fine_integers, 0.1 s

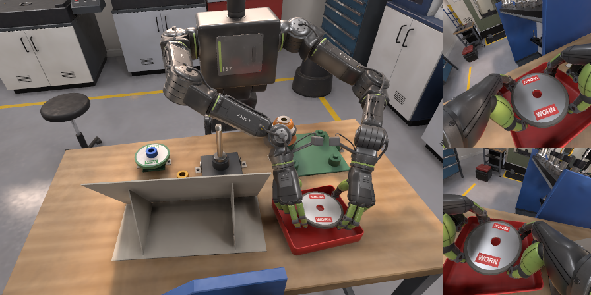R 601 96 51, 10 34 -93, 96 -27 1, 73, tips 10 3 124, 23 93 125, 6 88 126, -10 40 65, -22 39 58. L 618 193 49, -2 -36 -93, -100 8 -1, 75, tips 9 -1 124, 23 -94 125, 6 -88 125, -10 -40 65, -21 -39 59. Base. Camera 1065 -156 723, -75 6 -66, 11 99 -4
60096,9559,5107,-23087,-17458,-4328,7260,973,291,12364,2296,9274,12519,614,8829,12559,-977,3994,6457,-2170,3925,5826,61830,19320,4932,19325,-21003,3725,7499,935,-125,12351,2294,-9436,12476,586,-8813,12537,-959,-4003,6496,-2145,-3880,5860,0,0,0

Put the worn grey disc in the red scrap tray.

60108,9880,3436,-23030,-17446,-4418,7031,1544,402,12421,2454,9016,12543,613,8881,12559,-980,3998,6475,-2126,3922,5860,61868,18852,3327,19312,-21015,3818,5950,1540,-416,12433,2437,-9083,12528,587,-8796,12535,-969,-4019,6524,-2126,-3881,5851,-8,-3,1
